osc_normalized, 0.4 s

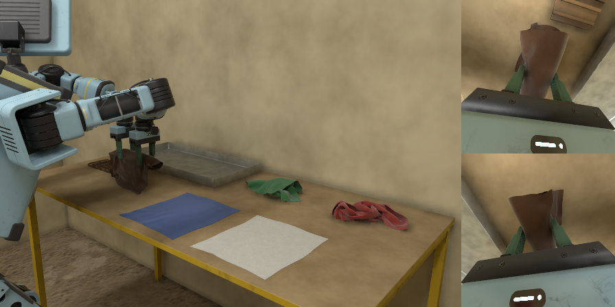R 537 -65 909, 0 0 -100, -100 0 0, 50. L 536 54 911, 0 -1 -100, 100 1 0, 50. Base. Camera -471 -1357 1366, 73 63 -26, 65 -76 1

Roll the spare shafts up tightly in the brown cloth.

[0.202, 0.001, 0.199, -0.009, -0.005, 0.004, 0.18, 0.200, 0.002, 0.204, 0.000, 0.000, 0.000, 0.17, 0.000, 0.000, 0.000]
